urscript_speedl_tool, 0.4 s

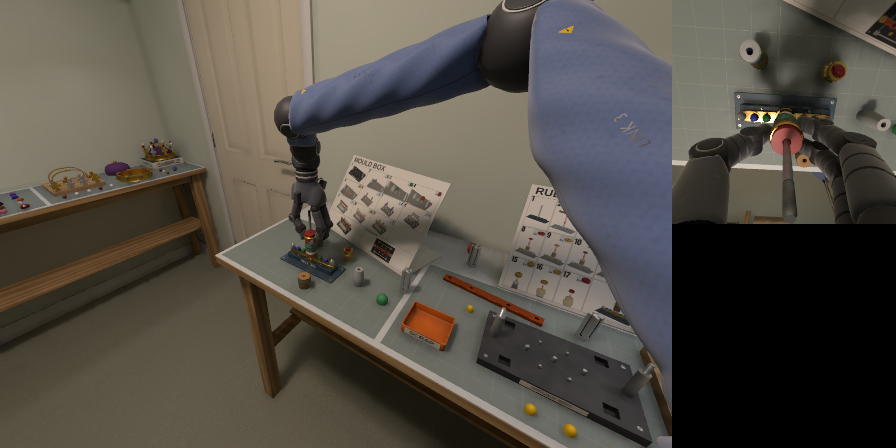R -79 407 682, 0 100 -1, 82 -1 -58, 27, tips 0 -25 177, 15 24 178, -15 24 178. Base. Head 2 28. Camera 1363, 0 47 88, 100 0 0

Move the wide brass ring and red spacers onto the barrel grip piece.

speedl(in_tool([-0.001, 0.000, -0.121, 0.00, 0.00, 0.00]), a=5)
rq_move(235)
set_thumb([0.000, 0.000, 0.000])
set_index([0.000, 0.000, 0.000])
set_middle([0.000, 0.000, 0.000])
set_base([0.000, 0.000, 0.000])
set_head([0.00, 0.00])
